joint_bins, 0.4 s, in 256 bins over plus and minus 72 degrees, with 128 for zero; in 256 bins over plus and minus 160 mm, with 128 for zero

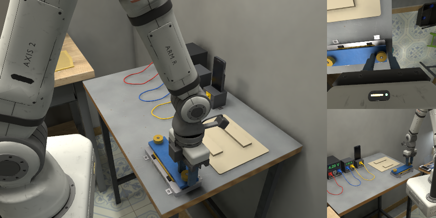R joints -7 21 137 0 22 168, 411 40 53, 0 0 -100, 32 -95 0, 38. Torso joints 526. Camera 288 -419 598, 11 81 -58, 99 -15 -2

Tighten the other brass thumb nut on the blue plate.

128 128 128 128 128 66 89 128
